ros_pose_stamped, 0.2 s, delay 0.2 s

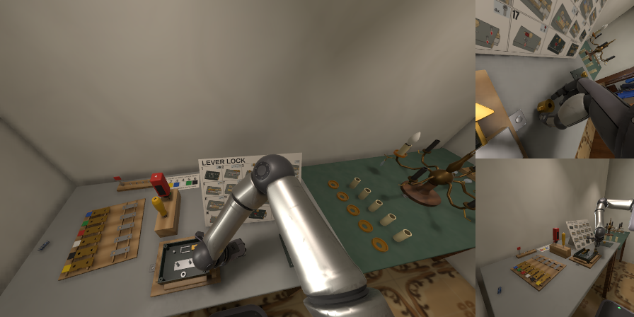R 327 -40 846, 0 0 -100, 33 -94 0, 21, tips 12 16 104, 12 62 105, 5 37 62, -8 34 55. Base. Camera 133 -15 1510, 72 -13 -68, -17 -98 0
pose: {position: {x: 0.3269, y: -0.0395, z: 0.8464}, orientation: {x: -0.986, y: -0.167, z: 0.000, w: 0.001}}
gripper: {position: 0.0205}
thumb: {thumb_x: 0.0124, thumb_y: 0.0164, thumb_z: 0.1041}
index: {index_x: 0.0125, index_y: 0.0624, index_z: 0.1054}
middle: {middle_x: 0.0055, middle_y: 0.0366, middle_z: 0.0620}
ring: {ring_x: -0.0084, ring_y: 0.0340, ring_z: 0.0552}
base: {forward: 0.0000, left: 0.0000, turn_left: 0.000}

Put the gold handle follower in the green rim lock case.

pose: {position: {x: 0.3271, y: -0.0392, z: 0.8456}, orientation: {x: -0.986, y: -0.167, z: 0.000, w: 0.001}}
gripper: {position: 0.0142}
thumb: {thumb_x: 0.0124, thumb_y: 0.0204, thumb_z: 0.1041}
index: {index_x: 0.0125, index_y: 0.0575, index_z: 0.1054}
middle: {middle_x: 0.0055, middle_y: 0.0365, middle_z: 0.0620}
ring: {ring_x: -0.0084, ring_y: 0.0340, ring_z: 0.0553}
